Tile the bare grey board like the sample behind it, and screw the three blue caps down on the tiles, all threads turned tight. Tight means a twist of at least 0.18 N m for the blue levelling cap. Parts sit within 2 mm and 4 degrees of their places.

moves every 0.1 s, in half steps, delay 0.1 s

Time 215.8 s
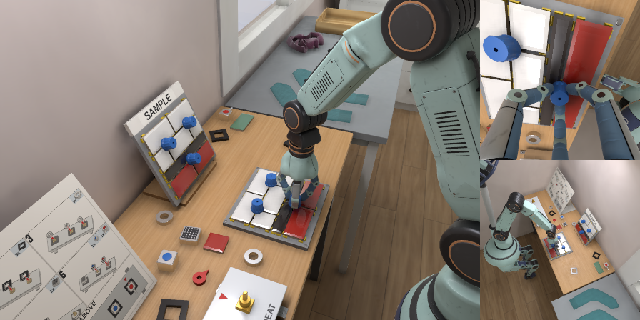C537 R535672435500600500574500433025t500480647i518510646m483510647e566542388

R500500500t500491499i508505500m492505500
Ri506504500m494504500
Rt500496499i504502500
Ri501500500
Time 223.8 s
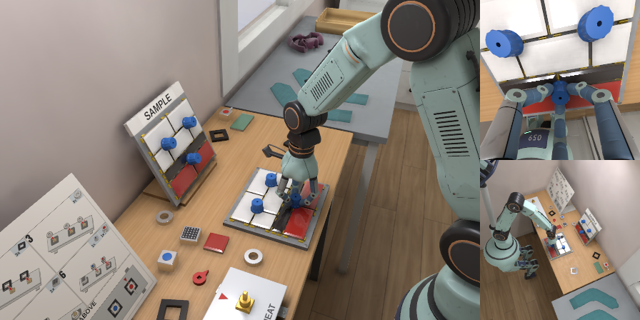C537 R535672435500600500589500545023t500480646i517510646m484509646e566542388

R499500501500532500500
R500498503501552499500
R500498503501570499500i478491488m518487488
R501500501500576500500
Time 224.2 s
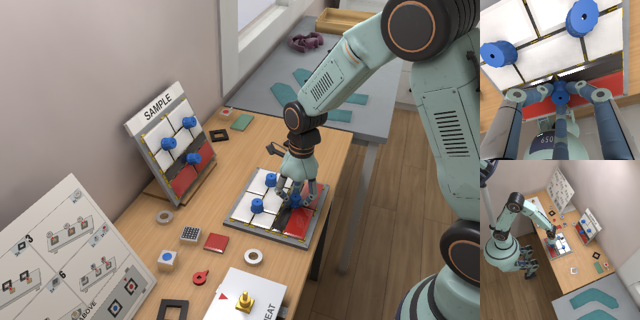C537 R535672435500600500597500524023t500480646i519507646m486511646e566542388

R500498500500578500500i477496488m516483488
R500498500500578500500i476500489m514480489
R503498500499574499500i474503489m511477489
R503498500499560499500i473506490m508473489
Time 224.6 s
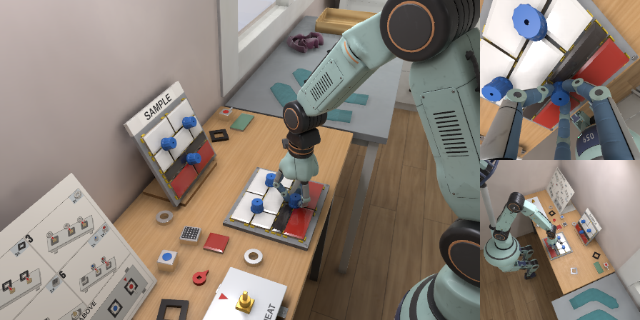C537 R534672435500600500594500467023t500481646i520501645m491517645e566542388

R500498497500544500500i475507490m508471488
R499498496501524499500i479505491m507470488
hold
R496498496500504500500t501516492i480507492
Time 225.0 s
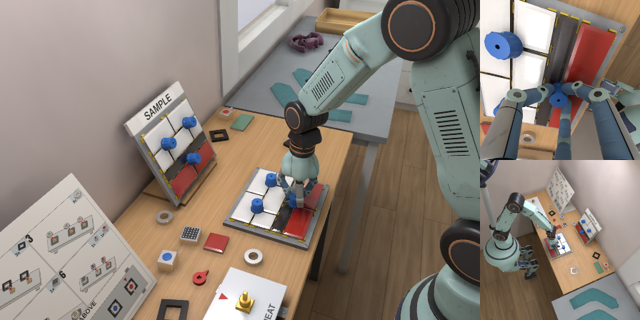C537 R535672435500600500579500438020t500481646i515503644m491517645e566542388

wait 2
Rt501512494i485502494m507478491
Rt500504498i495501498m503494498
Rt500499500i501500500m499500500
Rt500497500i502502500m496501500
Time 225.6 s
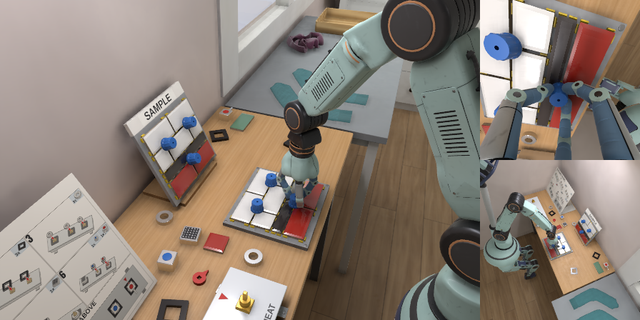C537 R535672435500600500578500437022t500480646i516503645m492518645e566542388

Rt500495500i503503500m494501500
Rt500490500i507508501m487503501
Rt500493500i508510501m483498501
Rt500496500i506510501m488496501
